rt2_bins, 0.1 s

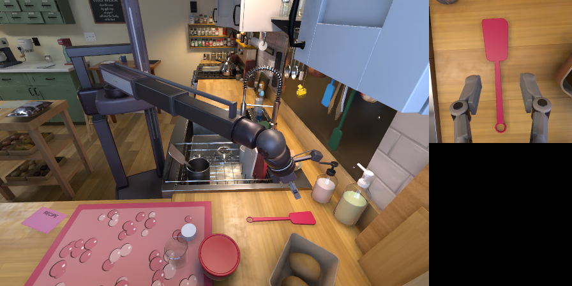R 1021 433 1072, 20 46 -87, 92 -40 0, 37. Camera 1304 37 1517, -76 35 -55, 42 91 0

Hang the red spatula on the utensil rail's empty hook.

0 128 128 119 128 128 128 121
